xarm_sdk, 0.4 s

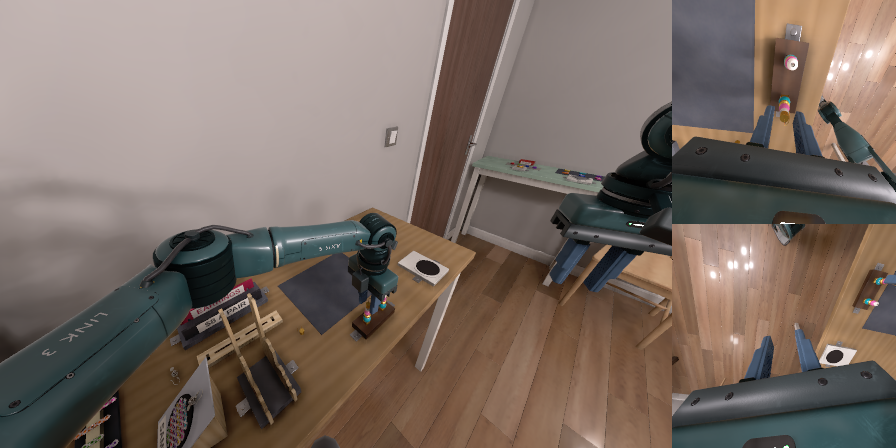R 350 -373 300, 1 0 -100, 42 91 1, 31. L 485 -98 92, 0 0 -100, -83 -56 0, 28. Base. Camera 119 -4 542, 86 -3 -52, -4 -100 0
right.set_servo_cartesian([350.1, -373.0, 300.0, 179.7, 0.2, 155.1])
right.set_gripper_position(242)
left.set_servo_cartesian([485.2, -97.6, 92.4, -180.0, 0.0, -55.7])
left.set_gripper_position(214)
base.move(0.0, 0.0, 0.0)

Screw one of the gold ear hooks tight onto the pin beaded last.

right.set_servo_cartesian([350.1, -372.9, 300.0, 179.7, 0.2, 155.1])
right.set_gripper_position(246)
left.set_servo_cartesian([485.3, -97.4, 92.4, -179.9, -0.1, -7.0])
